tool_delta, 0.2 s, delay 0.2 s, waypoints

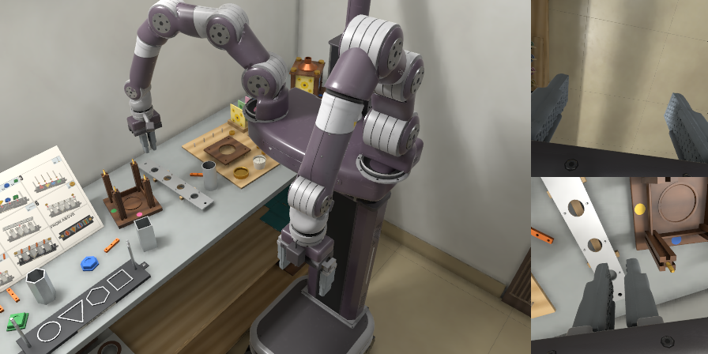R -397 912 1228, -1 100 -1, -80 -2 -60, 16. L 74 776 595, 0 100 0, 75 0 -66, 94. Base. Camera 1108, -1 65 76, 100 1 0

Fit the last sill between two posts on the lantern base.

R478396498501500496500 L500501500500500500500 B500500500
